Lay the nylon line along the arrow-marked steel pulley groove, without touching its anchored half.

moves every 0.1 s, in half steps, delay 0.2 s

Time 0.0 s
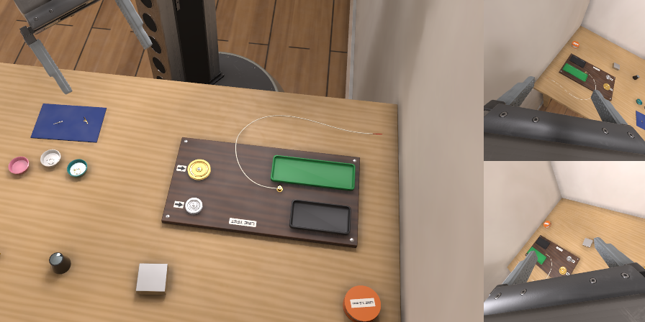C557 R457628368549565441418509443110e372561438 L548648441511562422402496483110e574553514

hold
Re492516494
Re479540484
Re470560473
Re472568467
R500500500e477570466 L500500500
Re483570465
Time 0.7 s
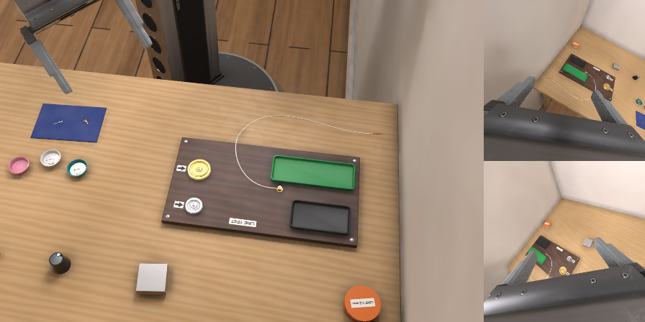C557 R457627368549565441419509443110e369568436 L548648441511562422402496483110e574553514

Re488568463
Re495568461
Re499568458
Re503566459
Re508562460
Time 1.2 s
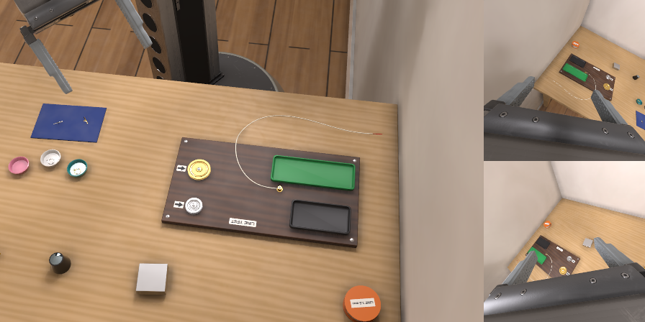C557 R457627368549564441419509443110e364585427 L548648441511562422402496483110e574553514

Re512562460
Re516554462
Re516550465
R509510504501498503460e522540464
R528534512502494504460e528534461
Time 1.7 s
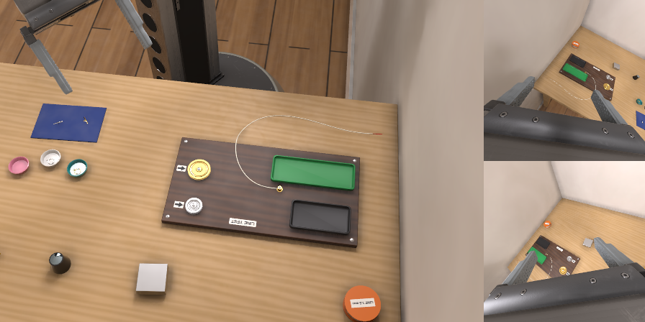C557 R457627368549564441419509443110e366600418 L548648441511562422402496483110e574553514

R549560521504488508460
R564578526505484511460
R570582528505482511460
R568578528505482511460e563538446 Le498500499
R562568527503484509462e555524457
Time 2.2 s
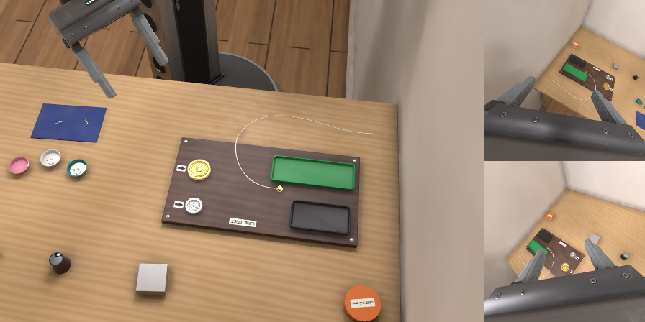C557 R467639372550569447423506436069e374609407 L548648441511562422402496483110e574553514

R567570530503484509500e564514454 Le501502498
R579582536505482511500e578518448
R585584535507480512500e584516450
R590588538506478513500e591510450
R590586538506480513500e597506456
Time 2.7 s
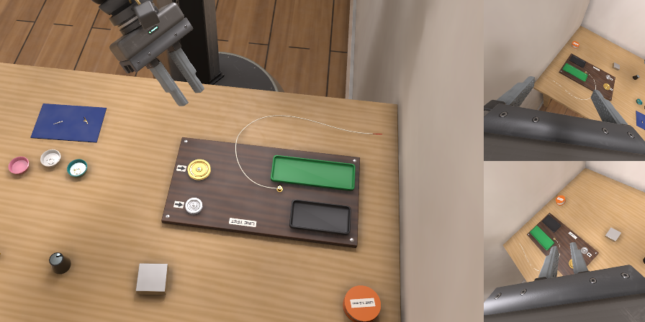C557 R483657379551574457433503426023e390616395 L548648441511562422402496483110e574553514

R590580541505480511500e603502461 Le500496500
R590578541505482511500e607508466
R590578541505484511500e615522471
R593570540504486508500e616534481
R593572540504486508500e610542487
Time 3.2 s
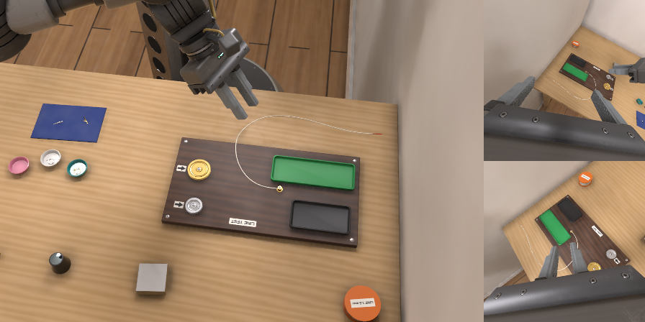C557 R505677388549581468446500416023e414618385 L548648441511562422402496483110e574553513

R592568539503486507500e605538493
R592566539503488507500e607540502
R590560538503488507500
R592556539504488505500
R587554539504490505500
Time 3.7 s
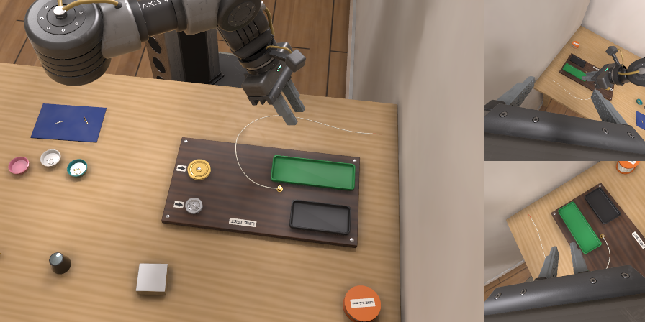C557 R528694398547585476455499410023e442627382 L548648441511562422402496483110e573553514

R584550537504490505500
R573542532502490504500
R560534525502492504500
R539522517501496503500
R519510511
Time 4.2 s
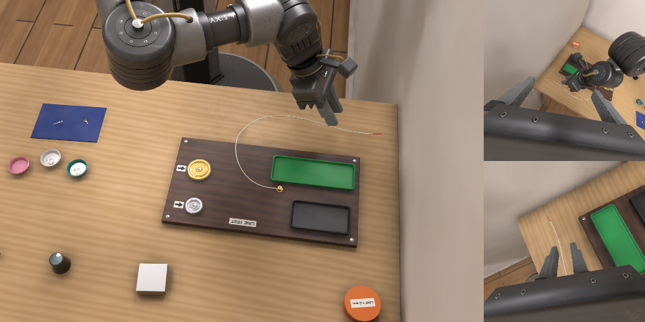C557 R548706406544588483464500407023e463636386 L548648441511562422402496483110e573553514

hold
hold
hold
R501508498506500513489
R501518498511500527500
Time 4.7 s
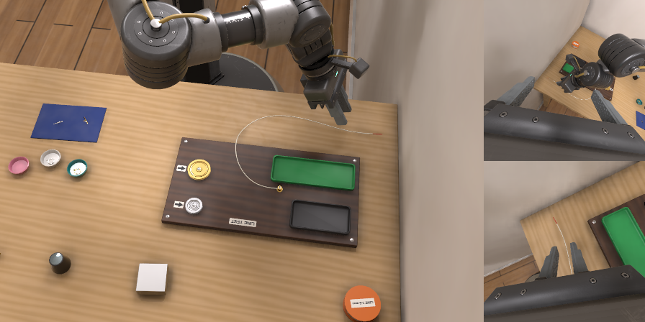C557 R551708408544588483465500406023e469638388 L548648441511562422402496483110e574553514

R502524501513500535500e563470518
R499526502514500536500e569460522
R500522500513500535500e573456527
R498522499513502535500e576462534
R497522501511502531500e568474535
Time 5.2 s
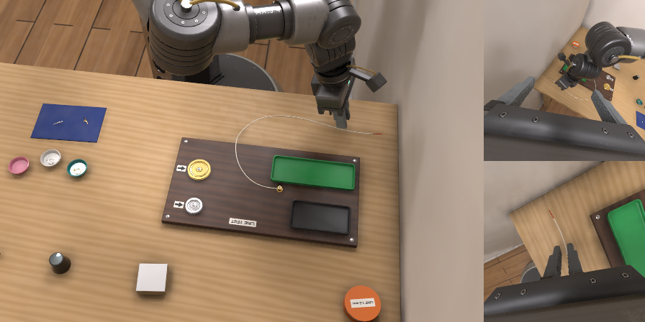C557 R551713408523597492465500406012e479633392 L548648441511562422402496483110e574553514

R500524500509500526500e560482535
R500524500506500516500e538494526
R500520500
hold
hold
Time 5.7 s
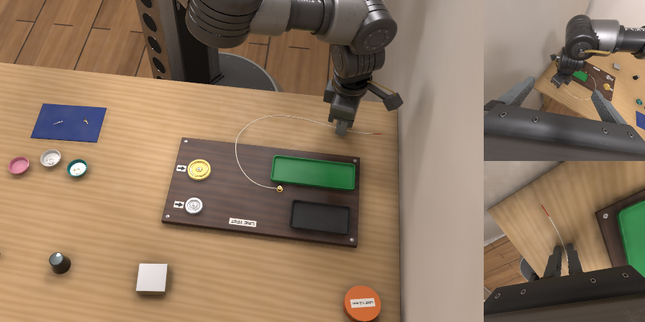C557 R551719408502600499464500407012e494627399 L548648441511562422402496483110e574553514

hold
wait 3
R497504501500500500497
hold
hold
R499504502498500499497
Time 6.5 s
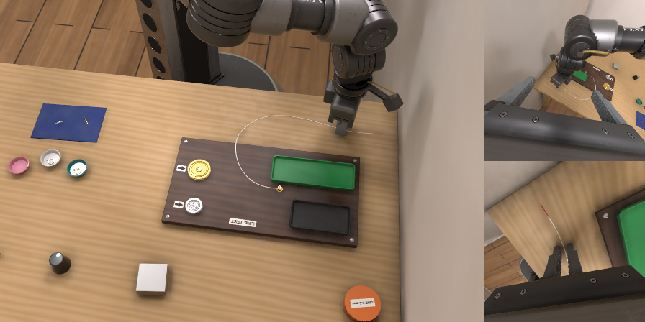C557 R551719408502600499464500407012e495627400 L548648441511562422402496483110e574553514

hold
R498504499500500500497
hold
hold
hold
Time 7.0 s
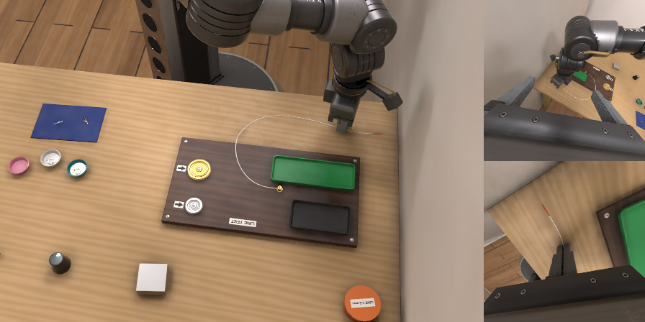C557 R551719408502600499464500407000e494627400 L548648441511562422402496483110e574553514

hold
R498502499
R498494499
R497482498498500499500
R496460492496500488500
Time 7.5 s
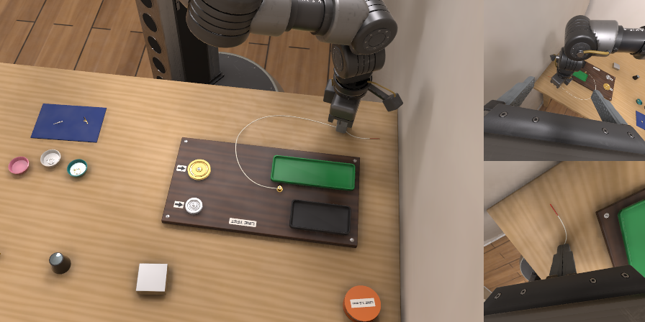C557 R551719408502600499464500407000e494627400 L548648441511562422402496483110e574553514

R492442487491500477500
R486434478490500472500
R484440477489500473500
R488462482493500481500
hold
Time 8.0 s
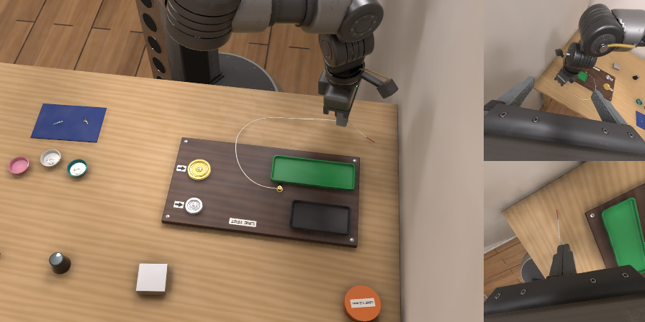C557 R550709406514599494464500407000e485622393 L548648441511562422402496483110e574553514

hold
hold
hold
hold
hold
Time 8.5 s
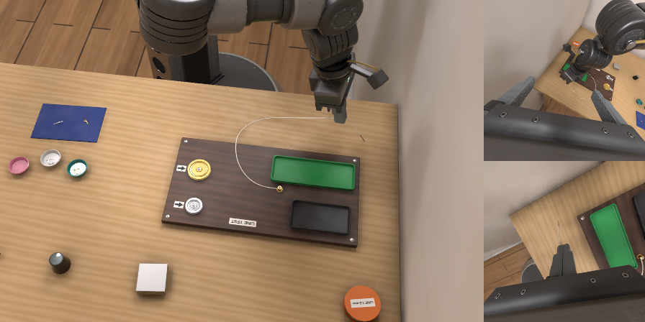C557 R548704404522597492464500407000e478620390 L548648441511562422402496483110e574553514

hold
hold
hold
hold
hold
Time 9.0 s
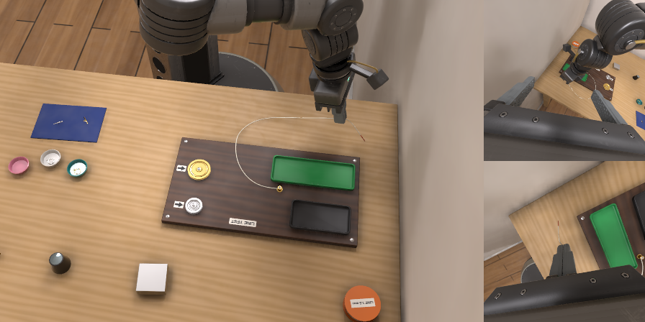C557 R548704403522597492464500407000e478620390 L548648441511562422402496483110e574553514

hold
hold
hold
hold
hold
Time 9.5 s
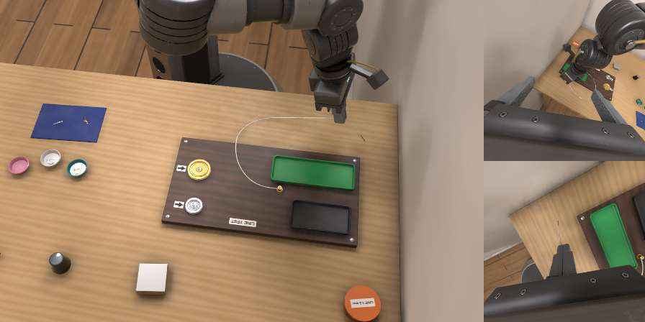C557 R548704403522597492464500407000e478620390 L548648441511562422402496483110e574553514

hold
hold
hold
hold
hold
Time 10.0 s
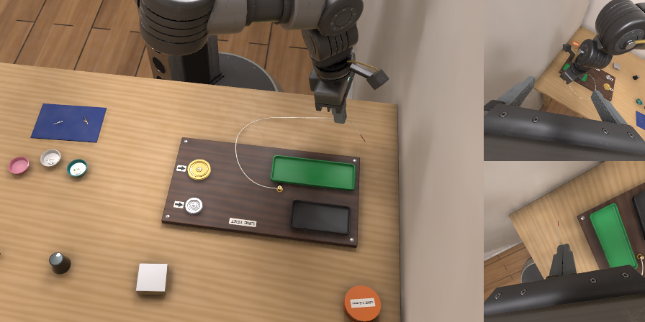C557 R548704403522597492464500407000e478620390 L548648441511562422402496483110e574553514

hold
hold
hold
R487472491497508498500
R473444479496516495500
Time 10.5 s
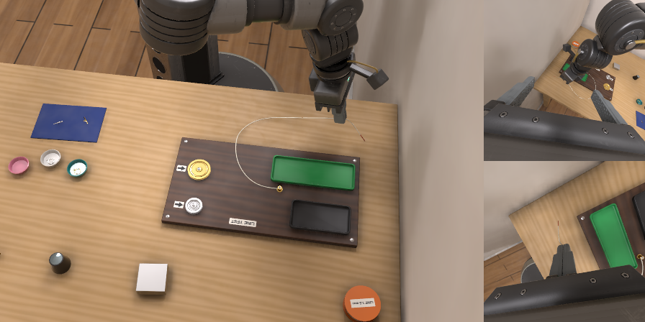C557 R548704403522597492464500407000e478620390 L548648441511562422402496483110e574553514

R459416468494524491500e450426481
R450406464494528491500e443406484
R443400460492532490500e436400488
R437402458492534490500e428406493
R430404453492534490500e420408497
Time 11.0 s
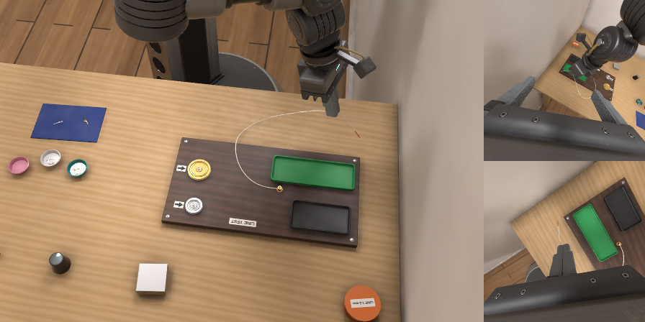C557 R541691398525596485452499412000e470609387 L548648441511562422402496483110e574553514

R424406452492534490500e416408504
R420416451492532490500e413426507
R415422448492532490500e410434512
R408430446494530494500e407450513
R404434446497530498500e408450518
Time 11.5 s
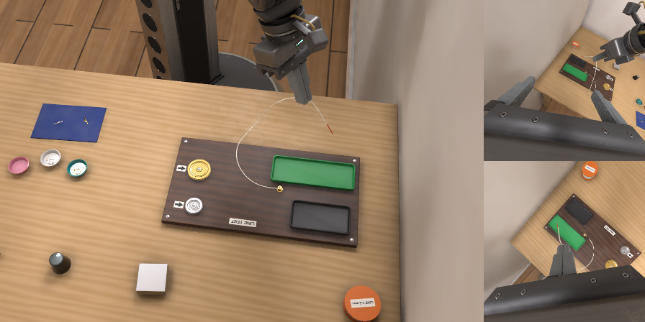C557 R524668387528592471429499429000e451587386 L548648441511562422402496483110e574553514

R402440449498528499500e406458522
R399442450498528499500e408470523
R395448452499528502500e408480523
R392456452499528502500e410488524
R386470455499528502500e409504521
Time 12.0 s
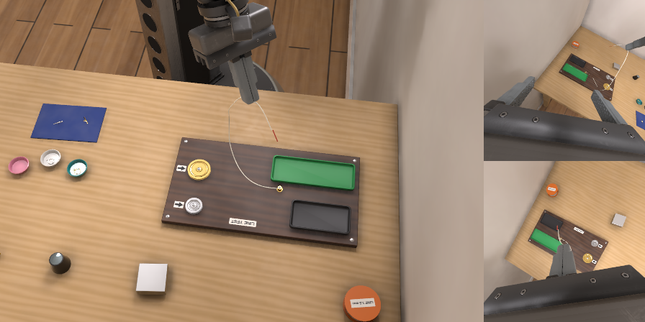C557 R501652374523589462414501449000e427577391 L548648441511562422402496483110e574553514

R382488460499528502500e410526517
R385520467502526501500e417548509
R391550473502526501500e423562507
R401576480503524502500e433562506
R411588482503524502500
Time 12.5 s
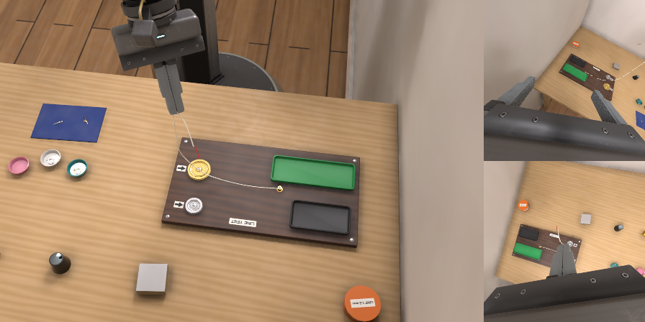C557 R474647364514589458405501469000e405580395 L548648441511562422402496483110e574553514

R418592482503522502500
R422596480503520502500
R428600474503516502500
R440604467503512502500e466576508
R456604454503512499500e484562502
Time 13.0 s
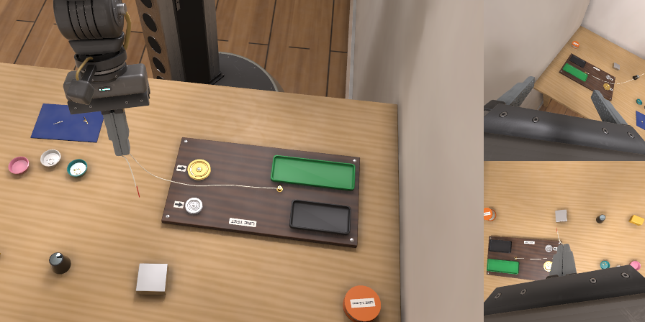C557 R453668359505591459401500488000e391598396 L548648441511562422402496483110e574553514

R473602439503510499500e503544492
R502588422500502500500e529526478
R528574411497494501500e551520467
R557556408496488499500e574514458
R578542415494486498500
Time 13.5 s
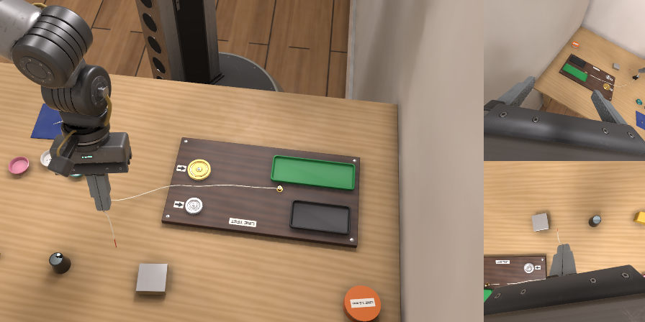C557 R443692347501592461400500496000e389611396 L548648441511562422402496483110e573553514

R599528427494478498500
R614520444495468497500
R626512462497462498500
R630508478497462498500
R632502497497460498500
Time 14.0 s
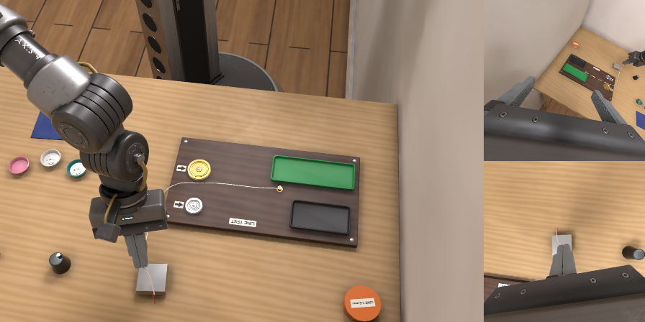C557 R461703328507591459402499482000e409613386 L548648441511562422402496483110e573553514

R626500509497458498500
R619496524498458499500e566496491
R615492533498458499500e568490492
R608488543500456500500
R598486551500456500500
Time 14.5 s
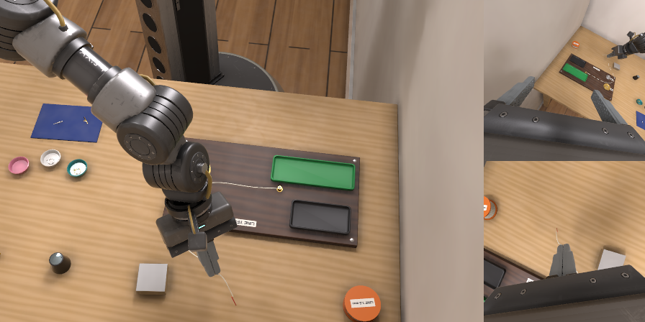C557 R491704327521590462413500451000e429614382 L548648441511562422402496483110e573553514

R585476557500456500500
R573466560503458499500
R563462568503458499500
R557468574502458501500
R551490589501458503500
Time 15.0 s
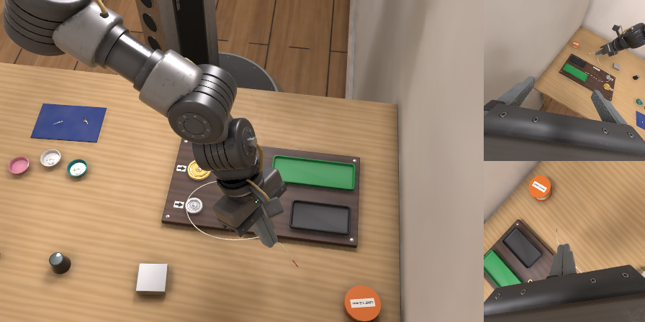C557 R514700339533590472436499423000e439611381 L548648441511562422402496483110e574553514

R548514594501460503500e523494501
R541542590502466501500
R534554571502476501500
R526558548502486501500
R521554531500492500500
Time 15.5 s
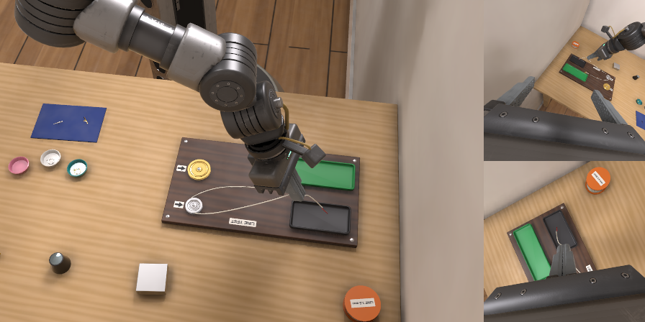C557 R526699359539591485465499406000e444608382 L548648441511562422402496483110e574553514

R513542516500494500500
R509526508
R505512503
hold
hold
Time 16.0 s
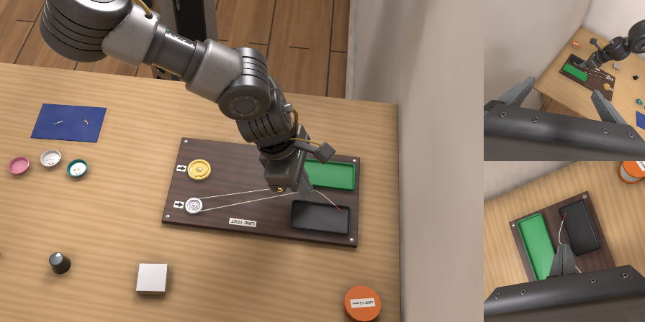C557 R530711367539591488473499404000e450615382 L548648441511562422402496483110e574553514

hold
hold
hold
hold
hold
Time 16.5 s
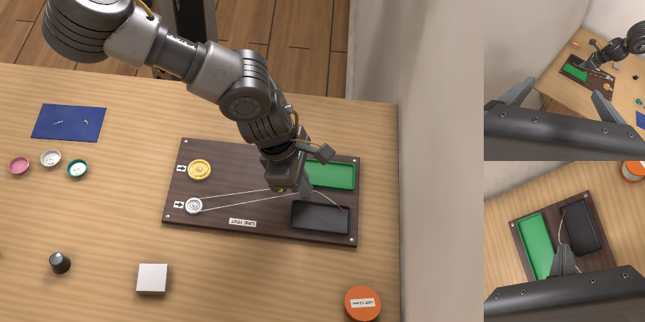C557 R530711367539591488473499404000e450615382 L548648441511562422402496483110e574553514

hold
hold
hold
hold
hold
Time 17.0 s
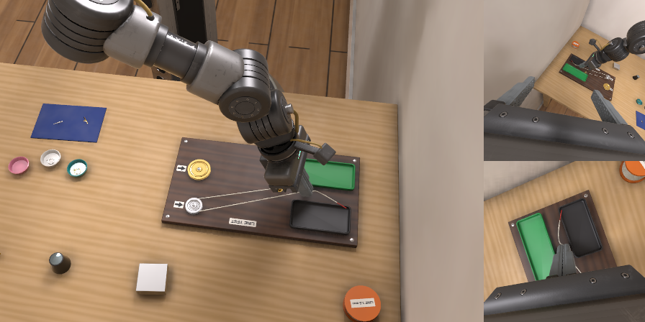C557 R530711367539591488473499404000e450615382 L548648441511562422402496483110e574553514

hold
hold
hold
hold
hold
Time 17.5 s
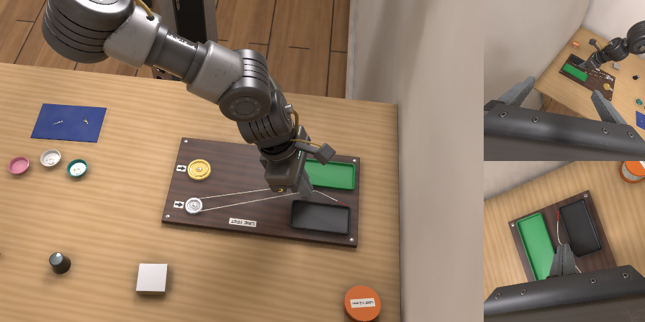C557 R530711367539591488473499404000e450615382 L548648441511562422402496483110e574553514

hold
hold
hold
hold
hold
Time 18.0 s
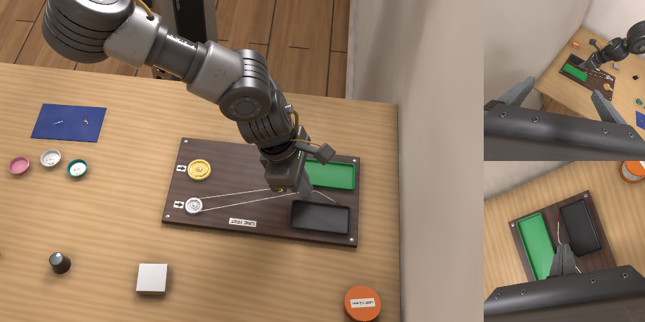C557 R530711367539591488473499404000e450615382 L548648441511562422402496483110e574553514

hold
hold
hold
hold
hold
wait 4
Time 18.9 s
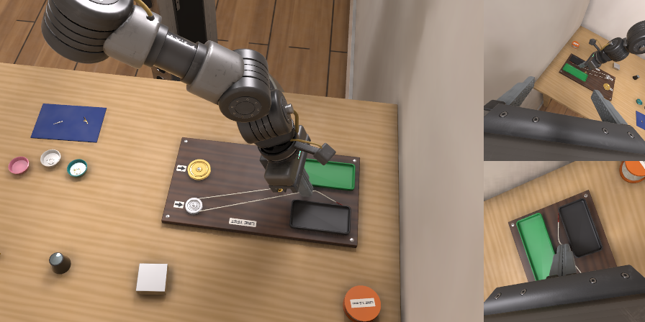C557 R530711367539591488473499404000e450615382 L548648441511562422402496483110e574553514

hold
hold
hold
hold
hold
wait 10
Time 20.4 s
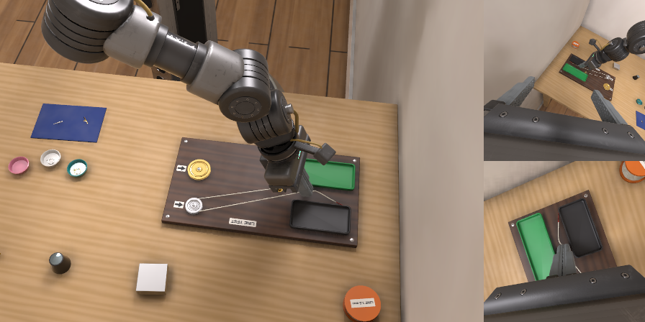C557 R530711367539591488473499404000e450615382 L548648441511562422402496483110e574553514

hold
hold
hold
hold
hold
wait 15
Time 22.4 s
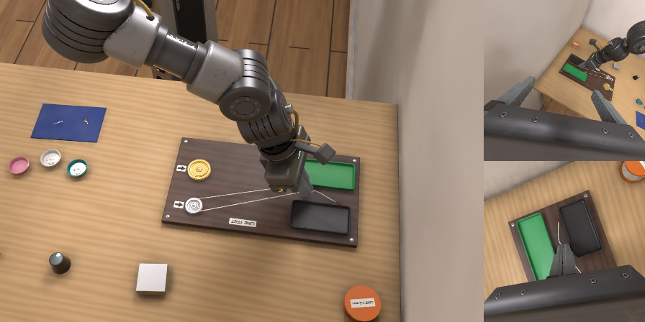C557 R530711367539591488473499404000e450615382 L548648441511562422402496483110e574553514

hold
hold
hold
hold
hold
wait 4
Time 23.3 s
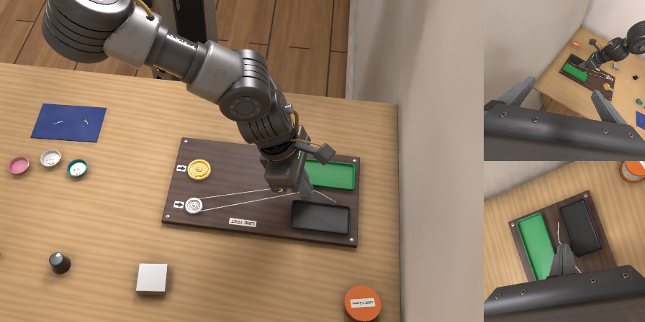C557 R530711367539591488473499404000e450615382 L548648441511562422402496483110e574553514

hold
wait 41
R497502501
R493502500501502498512
R493502500
R496500499
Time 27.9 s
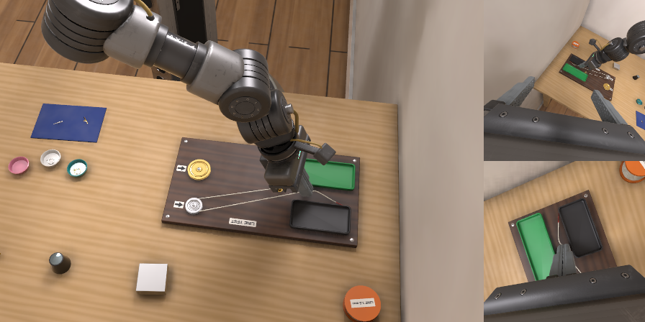C557 R530711367539591488473499404000e450615382 L548648441511562422402496483110e574553514

hold
hold
hold
R500498500
R500486500
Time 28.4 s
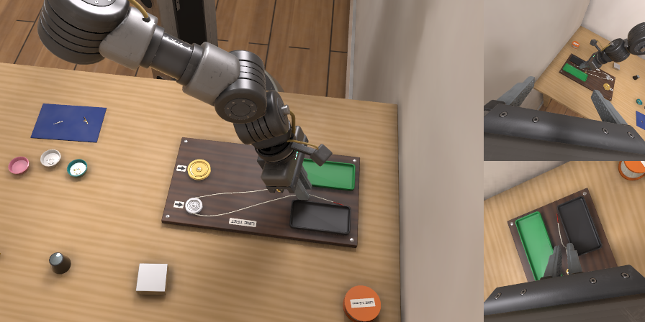C557 R529712367540591489472500404012e449616382 L548648441511562422402496483110e574553514

R499468502500500500528
R496440507
R487418516e477444502
R477404531
R465404546
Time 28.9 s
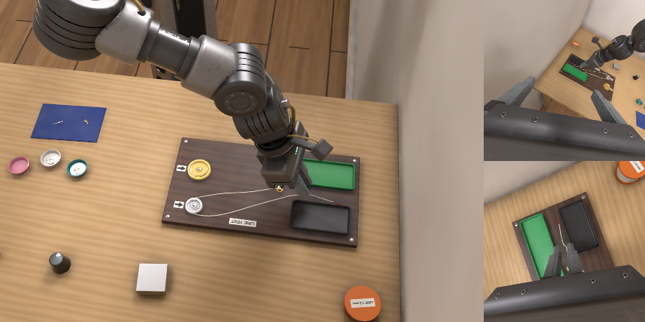C557 R529706367540591489472500404018e447613381 L548648441511562422402496483110e574553514

R458422552
R461446548
R474474531
R490490515
hold
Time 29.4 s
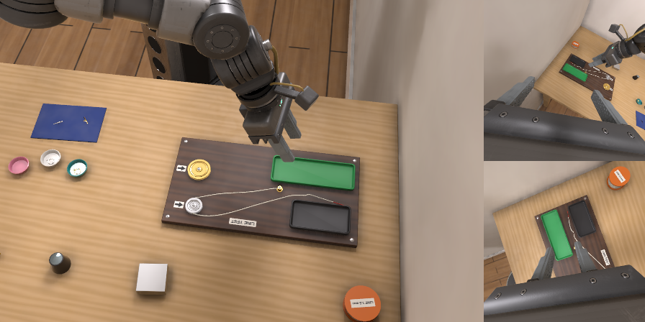C557 R521686377540591488472500404040e436600383 L548648441511562422402496483110e574553514

hold
hold
hold
hold
hold
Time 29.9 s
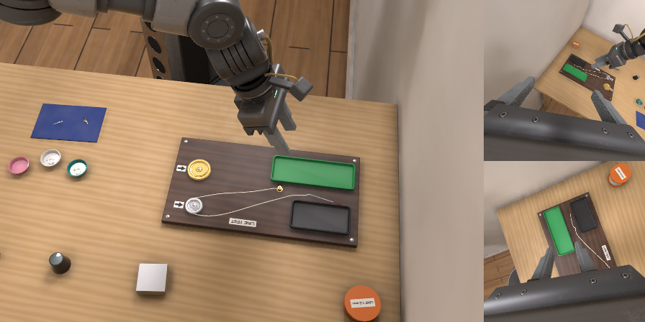C557 R520685379540591489472500404040e435600383 L548648441511562422402496483110e574553514

hold
R500500500
hold
hold
hold
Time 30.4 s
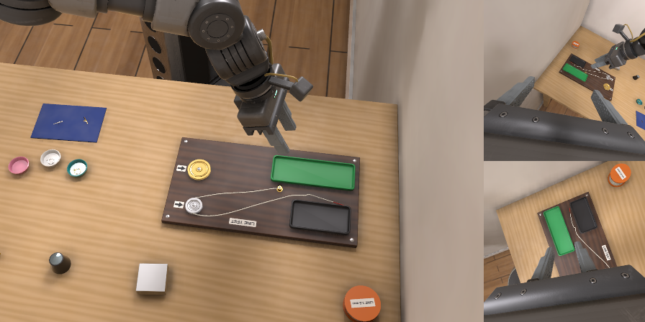C557 R520685379540591489472500404040e435600383 L548648441511562422402496483110e574553514

hold
hold
hold
hold
hold
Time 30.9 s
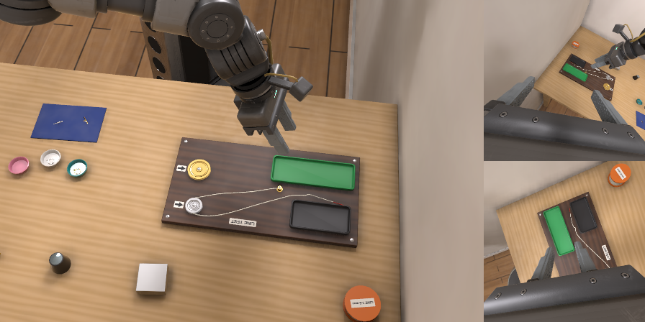C557 R520685378540591489472500404040e435600383 L548648441511562422402496483110e574553514

done
